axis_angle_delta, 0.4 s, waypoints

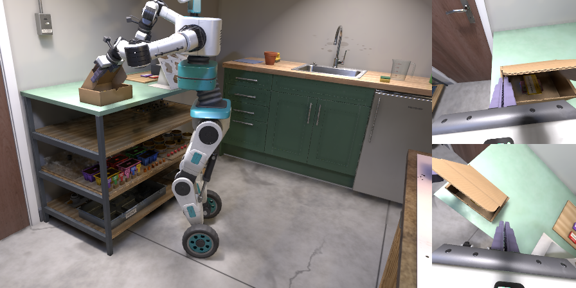R 390 -50 1051, 37 -16 -91, 5 -98 19, 3. L 528 154 978, 67 -31 -67, -41 -91 2, 2. Base. Camera -134 1727 1307, 3 -93 -37, -100 -6 5

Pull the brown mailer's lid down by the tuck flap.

right position: 0.4 1.5 4.7; rotation: -0.33 0.23 0.92 50.2; gripper: 0.0
left position: 0.0 0.0 -0.1; rotation: -0.93 0.34 -0.14 0.2; gripper: 0.0
base: 0.0 0.0 0.0
